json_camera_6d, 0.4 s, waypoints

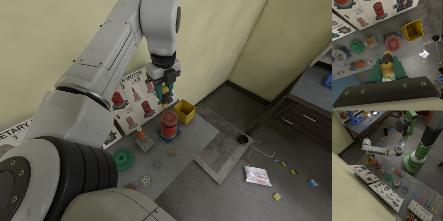R -8 -62 437, 0 61 79, 84 -42 33, 31. Base. Head -6 52. Camera 650, 0 -62 -79
{"arm": {"position": [-0.008, -0.062, 0.437], "rotation": [-0.537, -0.668, 0.515, 0.843, -0.424, 0.330], "gripper": 0.031}, "base": [0.000, 0.000, 0.000], "head": [-0.104, 0.908]}

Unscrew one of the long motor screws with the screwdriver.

{"arm": {"position": [-0.009, -0.058, 0.440], "rotation": [-0.942, -0.265, 0.207, 0.337, -0.744, 0.578], "gripper": 0.021}, "base": [0.000, 0.000, 0.000], "head": [-0.104, 0.908]}
